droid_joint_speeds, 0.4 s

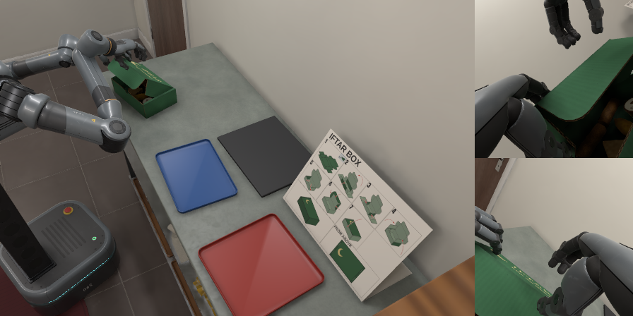R joints 39 50 -40 133 21 -89 65, 556 -107 224, 28 3 -96, 96 3 28, 48, tips 17 14 123, 26 79 125, 6 79 124, -15 79 121. L joints 15 35 -33 120 21 -35 18, 587 32 137, 47 -38 -80, -61 51 -61, 60, tips 16 -9 124, 27 -85 125, 6 -85 125, -16 -85 121. Torso joints 633. Base. Camera -158 -1345 1128, 50 47 -73, 69 -73 0

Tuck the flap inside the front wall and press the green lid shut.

[0.08, -0.16, -0.30, -0.15, -0.16, -0.19, 0.25, 0.50, 0.000, 0.000, 0.000, 0.000, 0.000, 0.000, 0.000, 0.000, 0.000, 0.000, 0.000, 0.000, 0.00, 0.00, 0.00, 0.00, -0.01, 0.00, 0.00, 0.41, 0.000, 0.000, 0.000, 0.000, 0.003, 0.000, 0.000, 0.000, 0.000, 0.000, 0.000, 0.000, 0.001, 0.000, 0.000, 0.000]
